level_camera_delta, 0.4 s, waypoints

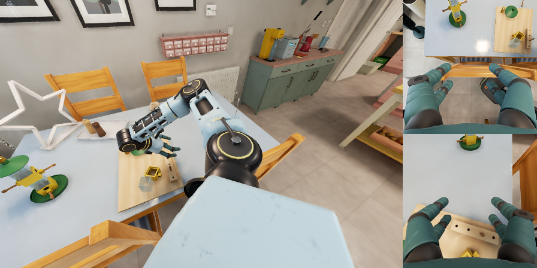R -150 518 442, 56 69 46, 64 0 -77, 74, tips 19 -45 131, 19 45 131, -19 45 131, -19 -45 131. L -476 246 -48, -20 89 41, 89 0 45, 65, tips 18 41 131, 19 -40 131, -19 -40 131, -19 40 131. Base. Head -72 44. Camera 683, 0 70 72, 100 0 0

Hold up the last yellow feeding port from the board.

R514501450499562499500t500500500i500500501m500500500r500500500 L500500500500500500501t500500500i500500500m500500499r500500499
